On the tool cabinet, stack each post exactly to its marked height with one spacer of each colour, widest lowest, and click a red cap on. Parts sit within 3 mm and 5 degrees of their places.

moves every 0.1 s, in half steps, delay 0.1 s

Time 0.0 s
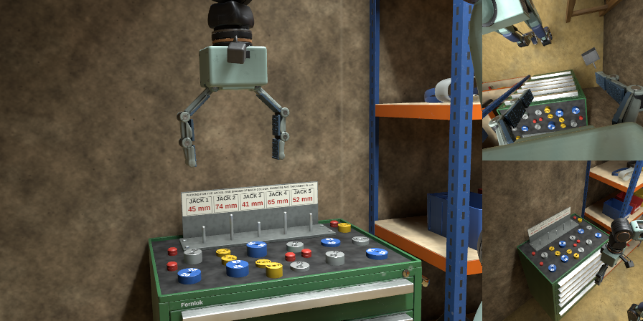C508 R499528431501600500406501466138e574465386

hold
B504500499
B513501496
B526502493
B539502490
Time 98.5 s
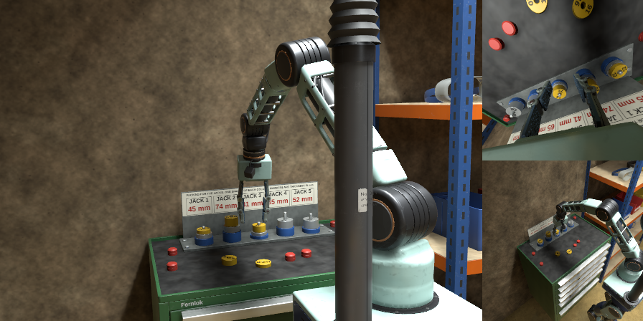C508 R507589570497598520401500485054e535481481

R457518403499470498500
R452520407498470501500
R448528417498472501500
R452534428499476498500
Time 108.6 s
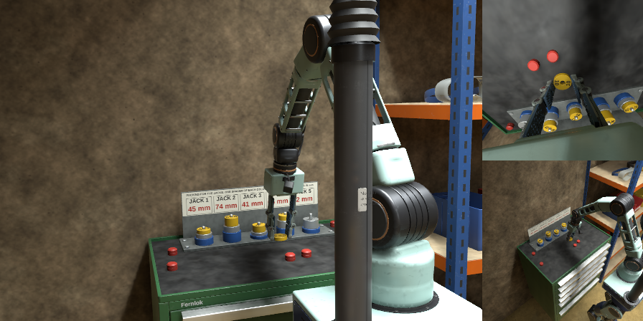C508 R532593566494598518405499470040e548475480

R551476582
R552476583502504499500
R553476583
R555474586503504501500
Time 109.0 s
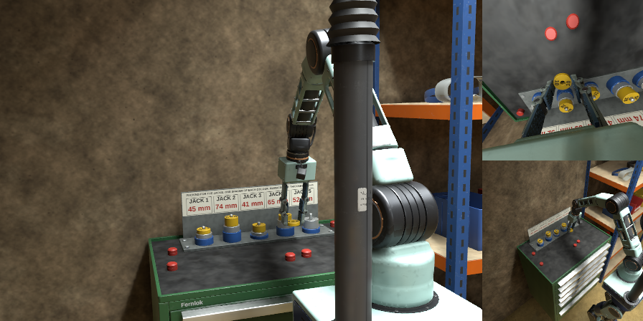C508 R542589581495598518404500472040e551481491

R552478583503504501500
R550482580502504499500
R545488571
R532502551
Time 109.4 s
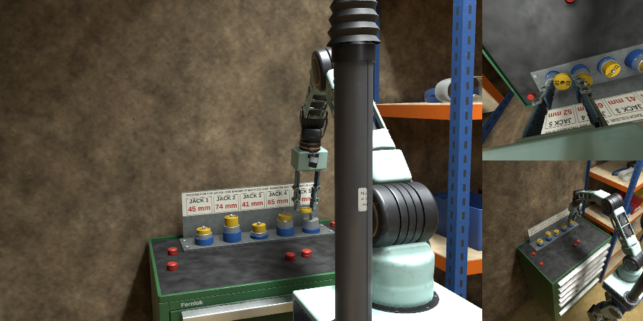C508 R554585598495598518403500475040e555490502

R519512531
R506510511
R501502502
hold
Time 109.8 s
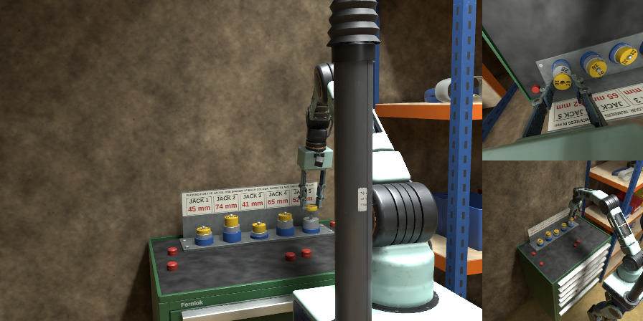C508 R557586604495598519403500475040e556494506

hold
R498510501
R498520501
R498526501
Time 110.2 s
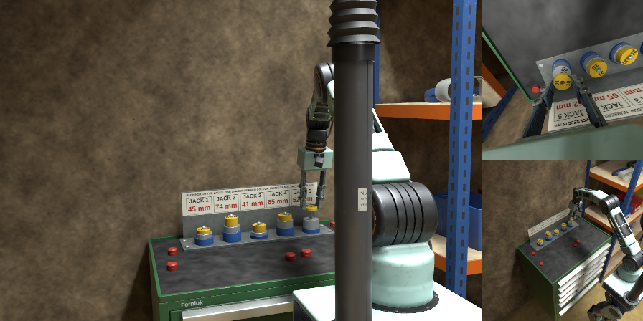C508 R557588604495598519403500475040e556494506

R500526500
R502524499
R498528501500500500513
hold
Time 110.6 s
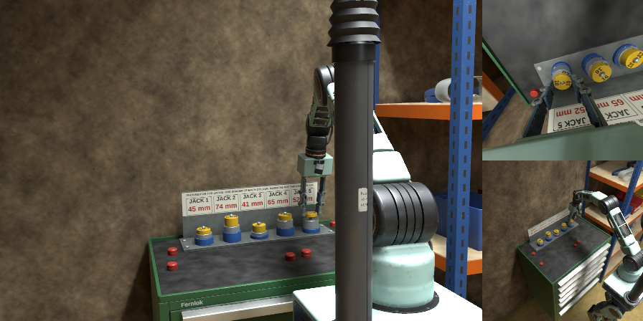C508 R557593604495598519403500475040e556496507

R500502500
hold
hold
hold
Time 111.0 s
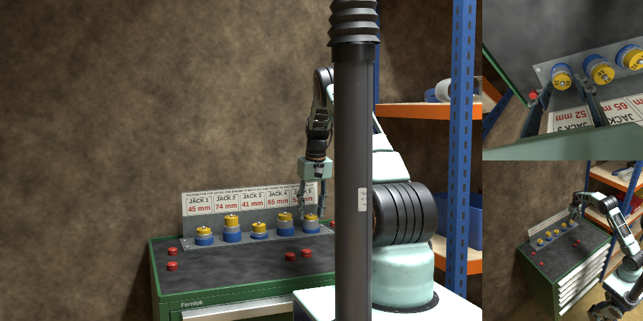C508 R557594604495598519403500475054e556496508

hold
R497476499e492494493
R492452493
R469442476500494500500
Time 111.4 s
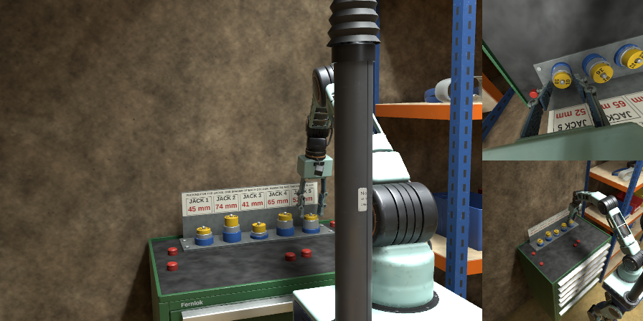C508 R556588603495598519403500474054e555494506

R447454456500488500500
R427476444500484500500
R417494438500480500500
R412506438498476501500
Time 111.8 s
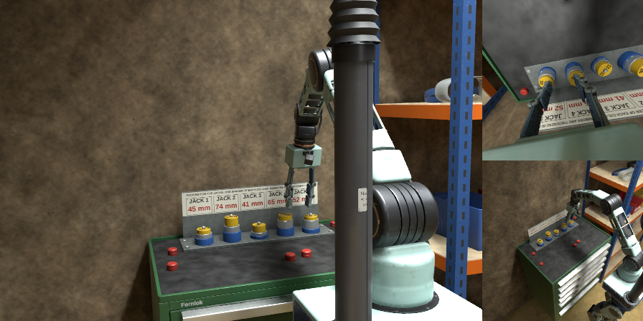C508 R542583593493598519407500464054e551485496

R407510441497474499486
R406512444499472498500
R404512447500470500500
R402512453498470501500
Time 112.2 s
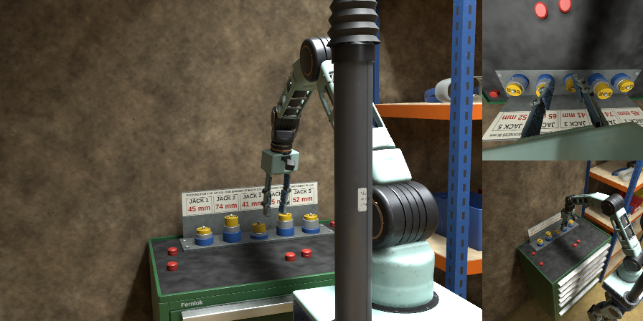C508 R519586579489598517418501443040e546482489

R399512456498468501500
R398514462500468500500
R399514464500468500500
R397512469500468500500
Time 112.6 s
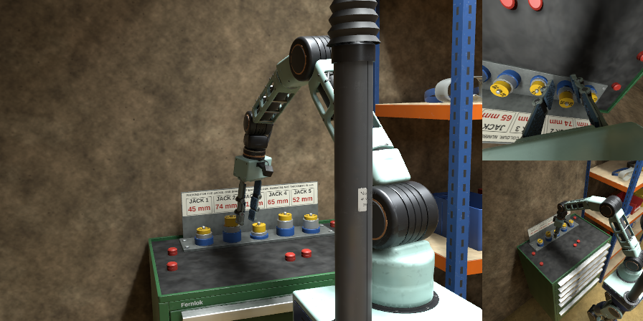C508 R499588572486598514432501427040e540483488

R394512473499468503500
R396512479498470501500
R395512482500470500500e453534514
R393512487501474502500e449540514
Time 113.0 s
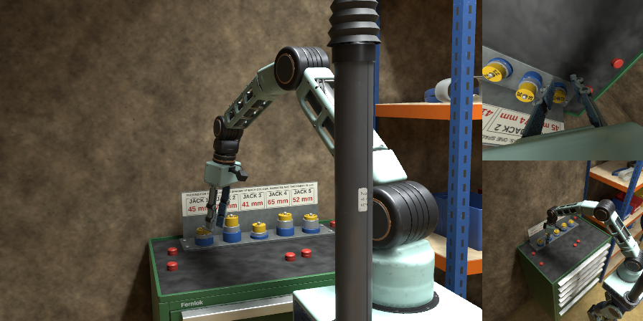C508 R473591567483598509453500412040e532489491

R390514489501476502500
R398520496501478502500
R409526499501482502500
R439530501501490502500
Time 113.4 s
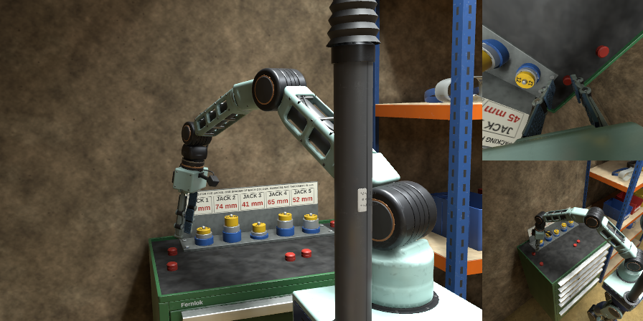C508 R454595566482598507466500406040e520501496

R470530500501496502500
R492518502
hold
hold
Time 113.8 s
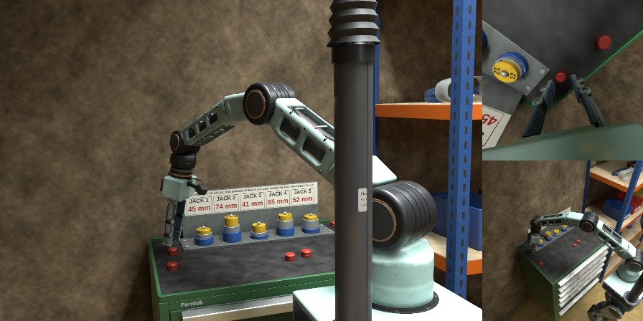C508 R450600566481598507467500405040e518505497

R500498500500500500500
R500500500
hold
R503504501
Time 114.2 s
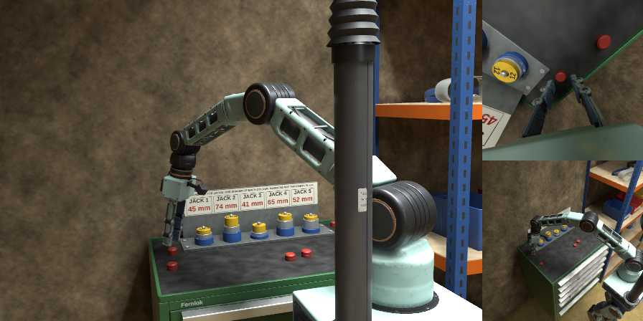C508 R450600566481598507467500405040e518505497

R504518503
R505532502
R504534503
R501526502
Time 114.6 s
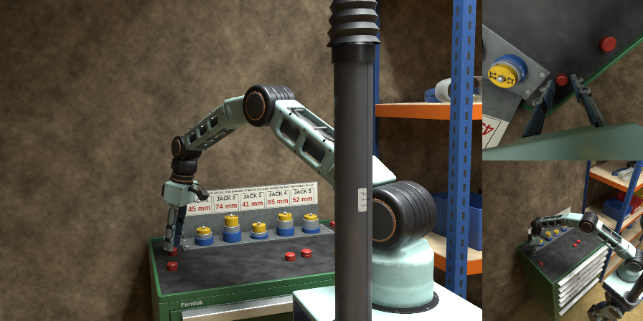C508 R451605567481598507467500405040e517507498

R500516500
hold
hold
R500498500500500500476
hold
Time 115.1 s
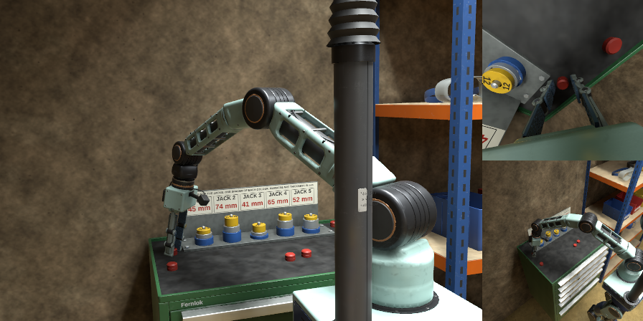C508 R451607567481598507467500405040e517507499

hold
hold
hold
hold
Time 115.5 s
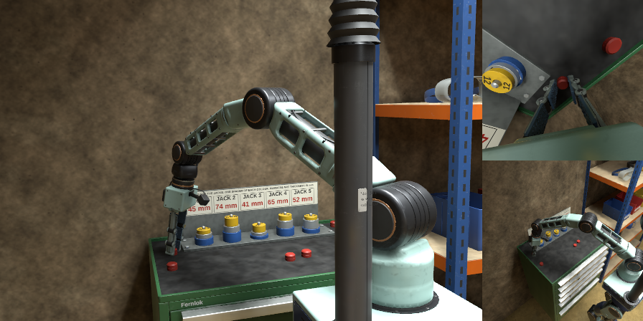C508 R451607567481598507467500405027e517507499

hold
hold
R511478499500504500500
R522454499500512500500
R536444503500522500500
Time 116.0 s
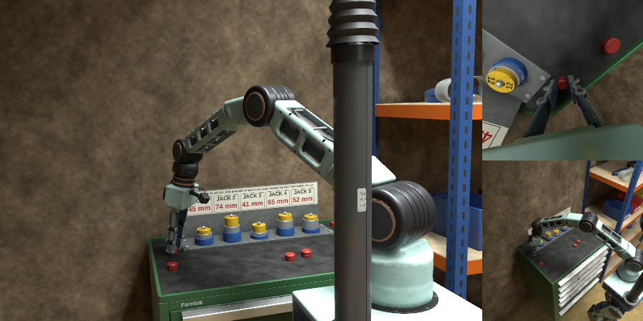C508 R454600567481598508462500408026e519504497

R543452509500532500500
R544462515497536499500
R540468519497536499500
R537470530500538500500
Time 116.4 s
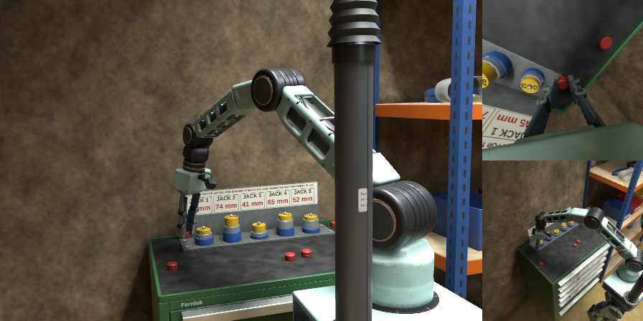C508 R462593570484598511441500419026e523497493

R535470536500538500500
R534472543499536498500
R534478550499532498500
R525494541500522500500
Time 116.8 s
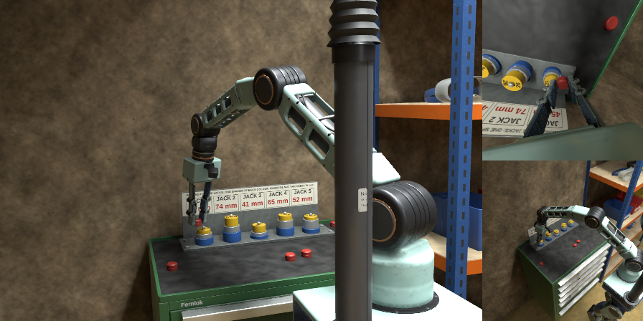C508 R470587579488598515422500438026e523498495

R516506530502512499500
R506506515502506499500
R502504504
hold
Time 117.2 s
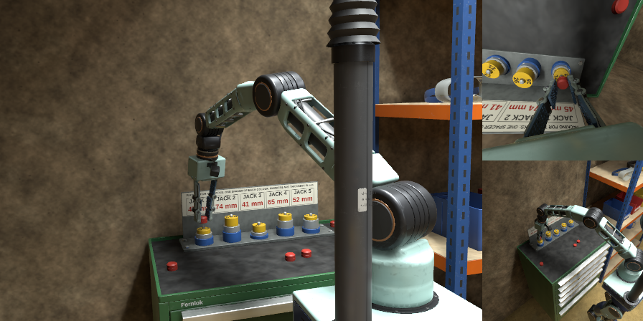C508 R472588583489598516418500443026e523500497

R500500500501500502500
hold
hold
R500508500
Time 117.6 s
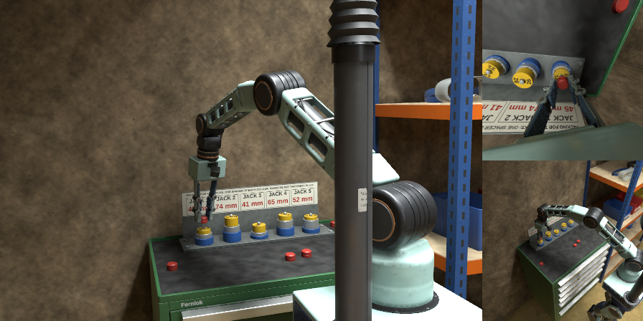C508 R472588583488598517418500443026e523499496

R503518501
R503520501
R500518500
R499520498
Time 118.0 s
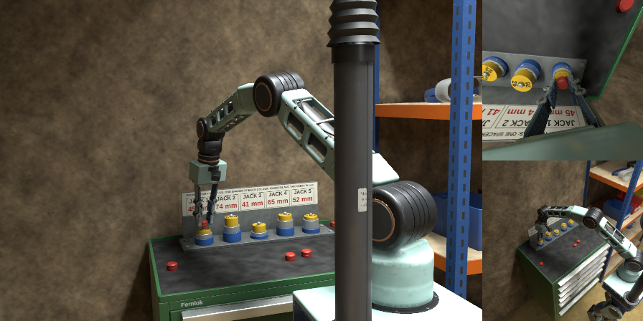C508 R472592583488598516418500443026e523500497

R500524500
R500526500
R500532500
R500534500
